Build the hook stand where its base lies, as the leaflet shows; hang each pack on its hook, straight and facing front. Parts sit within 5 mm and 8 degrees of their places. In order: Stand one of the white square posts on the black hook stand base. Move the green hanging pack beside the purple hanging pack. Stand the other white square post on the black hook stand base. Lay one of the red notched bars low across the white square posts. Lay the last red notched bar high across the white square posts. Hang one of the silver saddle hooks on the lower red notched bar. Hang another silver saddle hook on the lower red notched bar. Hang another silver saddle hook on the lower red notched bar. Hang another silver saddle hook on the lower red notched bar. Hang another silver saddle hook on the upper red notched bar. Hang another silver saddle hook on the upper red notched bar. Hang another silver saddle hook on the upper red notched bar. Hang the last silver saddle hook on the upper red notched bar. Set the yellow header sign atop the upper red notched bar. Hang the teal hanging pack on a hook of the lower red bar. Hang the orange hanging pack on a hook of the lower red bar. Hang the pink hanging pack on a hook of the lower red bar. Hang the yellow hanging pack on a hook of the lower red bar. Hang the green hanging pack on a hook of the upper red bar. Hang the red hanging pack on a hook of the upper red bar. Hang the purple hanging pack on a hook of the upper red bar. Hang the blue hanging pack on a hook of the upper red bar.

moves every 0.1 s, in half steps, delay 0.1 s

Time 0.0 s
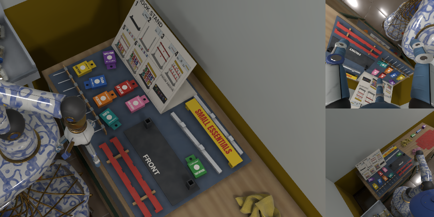C561 R450839398500600500435500576142t500418647i571541647m429541647e370774412

hold
R500494500
R500480500e500482500
R500464500e500464500
R500454500e500456500
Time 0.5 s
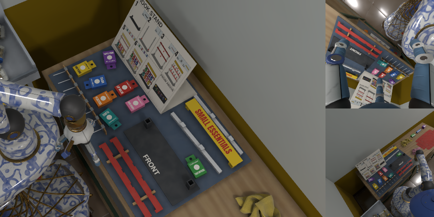C561 R450835398500600500435500576142t500418647i571541647m429541647e370773412

R500450500e500458500
R500454500e500458500
R500466500e500458500
R500482500e500468500
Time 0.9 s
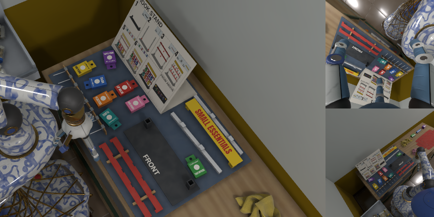C561 R450826398500600500435500576142t500418647i571541647m429541647e370763412

hold
hold
hold
hold
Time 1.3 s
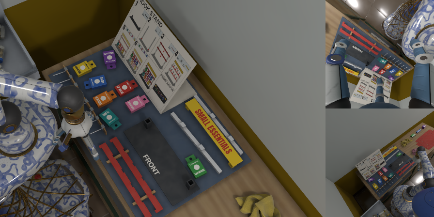C561 R450824398500600500435500576142t500418647i571541647m429541647e370759412

R506510524497512500500t500502500i499499500m501499500
R511522550496524498500t500507500i494497500m506497500
R518532575494536499500t500512500i490494500m510494500
R519536589493546498500t500511500i490495500m510495500
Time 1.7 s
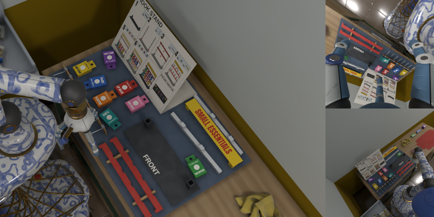C561 R451827405501600497445503583139t500423647i567539647m433539647e370759413

R521542602495550496500t500509500i491495500m509495500
R523546611494550495500t500506500i491495500m509495500
R525550617494550495500t500505500i491494500m509494500
R525550617496546495500t500505500i491495500m509495500
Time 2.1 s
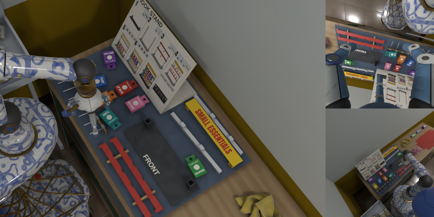C561 R456837427501600491478509597113t500434647i555532647m445532647e376758418

R524548616498542497500t500506500i491495500m509495500
R524546608498538497500t500507500i491495500m509495500
R522542600499534496500t500508500i490494500m510494500
R518534582501526494500t500508500i490494500m510494500
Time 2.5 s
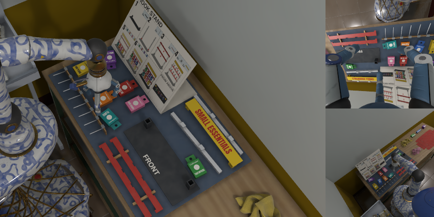C561 R462847450500599487508513599092t500442647i545526647m455526647e389758428

R512520549502516496500t500508500i490494500m510494500
R505506516t500508500i490494500m510494500
Rt500508500i489494500m511494500
Rt500511500i489494500m511494500
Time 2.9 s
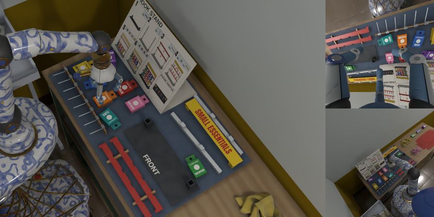C561 R464851459501599487518512598068t500452647i533519647m467519647e395759434

Rt500512499i495497499m505497499
Rt500513499i495497499m505497499
Rt500513500
Rt500508498i487492496m513492496
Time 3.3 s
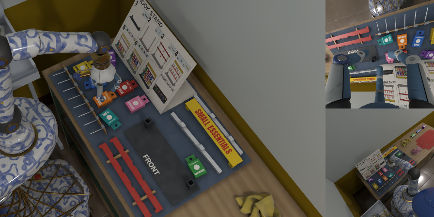C561 R464851459501599488518512598046t500466646i525515646m475515646e395759434

Rt500501500i499499500m501499500
Rt500501500i500500501m500500501 B500498500
Rt500501501i505503502m495503502 B500494499
B499487498
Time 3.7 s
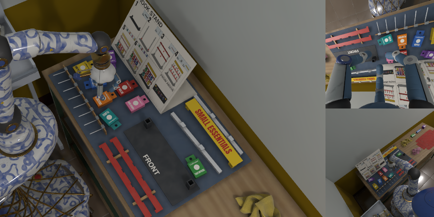C561 R464851459501599488518512598037t500471646i522512646m478512646e395759434

B499480496
B498474495
R502500499 B498469494
B498463493
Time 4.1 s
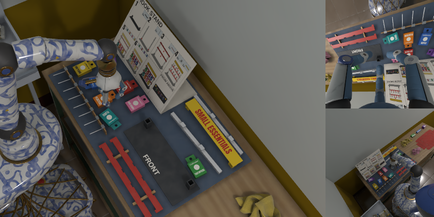C561 R470851450501599488519512597039t500472646i523513647m477513647e400759427

B498458493
B497454492
B496451491
B496447490
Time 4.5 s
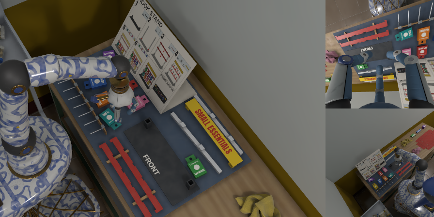C561 R482851433501599487521512597039t500472646i523513647m477513647e410759413

B497445490
B497444490
B496444490
B496443490
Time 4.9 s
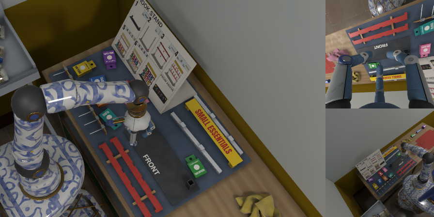C561 R496851411500599488524512596039t500472646i523513647m477513647e424759393

B496444490
B497445490
B497448490
B497451491
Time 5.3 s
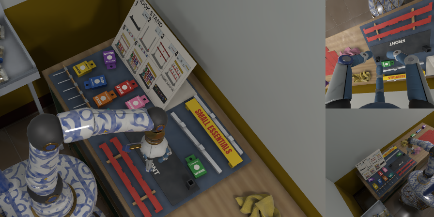C561 R510851388500599488527512596039t500472646i523513647m477513647e437759372

B497455492
B497459493
B498465494
B498470494
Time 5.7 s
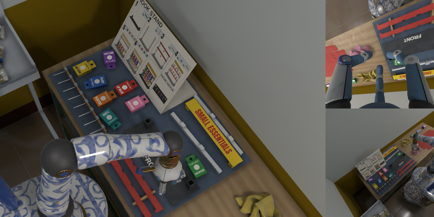C561 R521851369499599488529512595039t500472646i523513647m477513647e448759355

B499475495
B499482497
B500488498
hold
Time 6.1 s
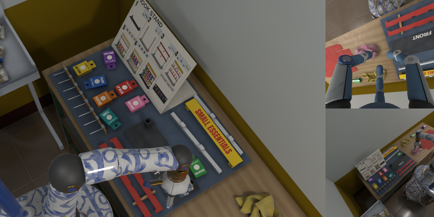C561 R526851360499599488530512594039t500472646i523513647m477513647e454759345

hold
hold
hold
hold
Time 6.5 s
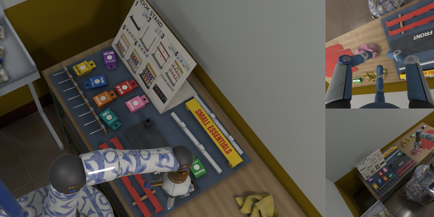C561 R526851360499599488531512594039t500472646i523513647m477513647e455759344

R511516530500508500500
R522530561499518498500
R532542584499522498500
R533544591500524497500
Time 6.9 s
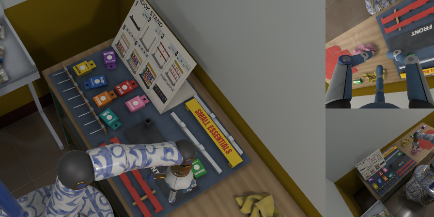C561 R529855368499599487539513591039t500472646i523513647m477513647e459761347

R536548599502524496500
R540550606504522495500
R542554612506522495500
R541558615506522495500
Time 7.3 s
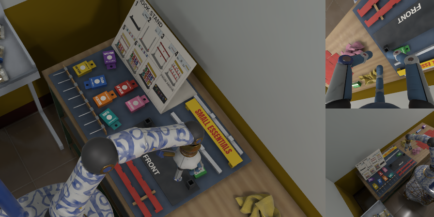C561 R538865390499599488554511584039t500472646i523513647m477513647e472768360

R541560615508520497500
R541562615508518497500
R539564609509518495500
R537564603510518497500
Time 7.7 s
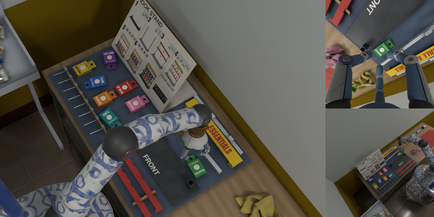C561 R546878414499600492566507575039t500472646i523514647m477513647e484781375

R535566594510518497500
R531570582509520498500
R523570566509520498500
R518564546506520498500
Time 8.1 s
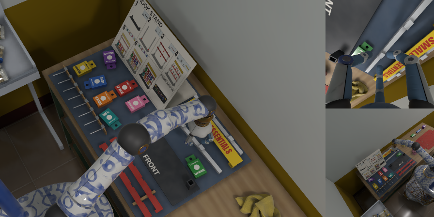C561 R553892433499600497576503565039t500472646i523514647m477513647e493799387

R511540524503514498500
hold
hold
R500498500
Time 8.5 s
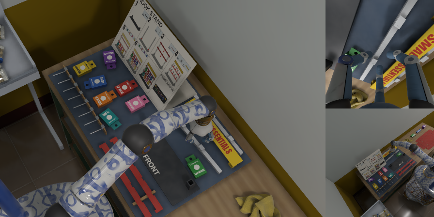C561 R555899437500600499581501559039t500472646i523514647m477513647e496809391

hold
hold
hold
R502518503
R504536505503500500500
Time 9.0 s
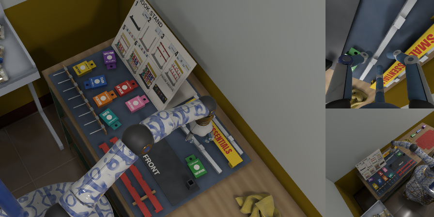C561 R555900438500600499581500559039t500472646i523514647m477513647e495808391

R504542505
R502534503
R500530503
R501528502
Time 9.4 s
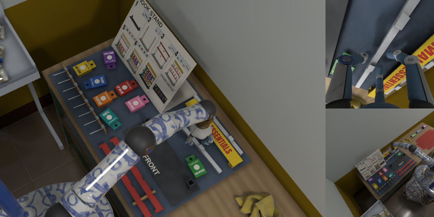C561 R556908439500600500581500559039t500472646i523514647m477513647e497813392

R500518500
hold
hold
Rt500502500i498499500m502499500
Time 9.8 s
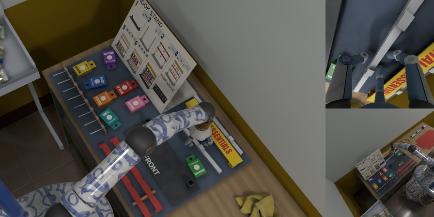C561 R556911439500600501581500559039t500472646i523514647m477514646e498815392

Rt500508500i493496500m507496500
Rt500512500i490494500m510494500
Rt500512500i490494500m511494500
R500502500500500500500t500502499i496498498m504497498
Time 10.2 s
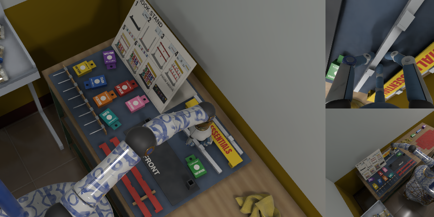C561 R556911439500600500581500559025t500480647i517510647m482511647e498815392

Rt500511493i485491490m515491490
Rt500523485i473482477m528483477
Rt500530479i468479470m532480470
Rt500530479i478481478m522482479
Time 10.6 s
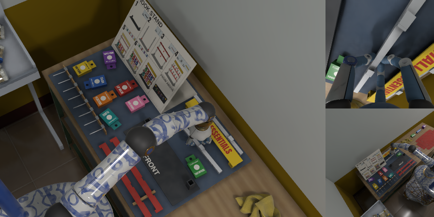C561 R556911439500600500581500559009t500481645i505508641m494508641e498815392

Rt500531480i474480475m525481476
hold
Rt500530481
hold
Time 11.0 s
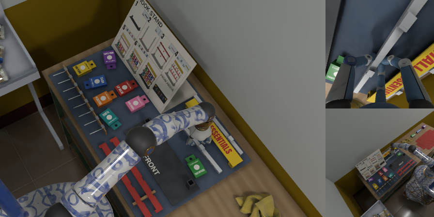C561 R556911439500600500581500559009t500483645i505509641m495509641e498815392

hold
hold
hold
R500496500
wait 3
R499476498
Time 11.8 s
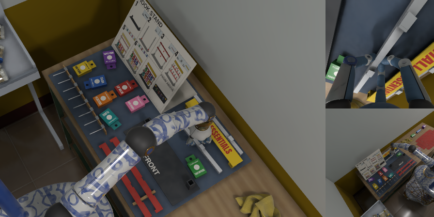C561 R556911439500600500581500559009t500483645i505509641m495508641e498815392

R499450498502502499500
R497436500504508495500
R497434500508514491500
R493432498516522485500
